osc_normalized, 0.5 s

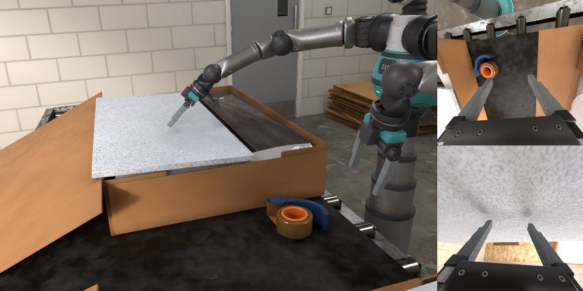R 670 -397 239, 65 -21 -73, 34 94 3, 80. L 370 322 283, 0 -30 -95, 0 95 -30, 80. Camera 866 943 647, -25 -90 -36, -96 28 -4

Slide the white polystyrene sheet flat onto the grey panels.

[0.000, 0.003, -0.072, 0.000, 0.000, 0.000, -1.00, 0.000, 0.000, 0.000, 0.000, 0.000, 0.000, -1.00]
